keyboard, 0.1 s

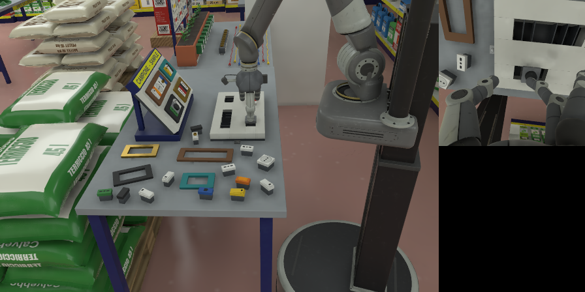R 73 682 1254, 0 100 -6, 5 6 100, 57, tips 0 -39 176, 30 125 157, 0 41 180, -30 125 157. Base. Camera 773, -4 55 84, 100 7 0

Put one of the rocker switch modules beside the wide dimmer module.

> d1 r3 s16 q8 x2 middle 0 -1 -1
